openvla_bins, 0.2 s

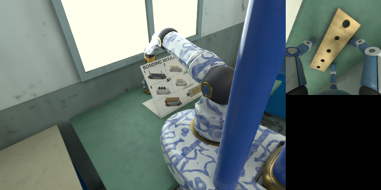R 75 -64 1125, 12 85 51, -68 -30 67, 100, tips 0 -60 147, 49 28 147, -50 29 146. Base. Camera 1375, -12 -85 -52

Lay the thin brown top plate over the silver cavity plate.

128 130 130 128 128 128 165 128 130 128 124 126 128 132 125 129 128 128 128
